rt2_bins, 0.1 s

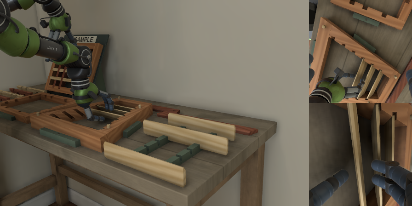R 395 -229 39, 65 -13 -74, 73 -17 67, 32, tips 0 -25 146, 12 24 147, -12 23 147. L 393 -70 247, 0 0 -100, 100 3 0, 126, tips 0 75 145, 12 -74 147, -12 -74 147. Base. Camera -451 -883 356, 85 45 -27, 45 -89 -5

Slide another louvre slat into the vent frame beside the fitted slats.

0 128 128 128 128 128 128 183 128 128 128 128 128 128 128 128 128 128 128 128 128 128 128 0 128 128 128 128 128 128 128 128 128 128 128 128
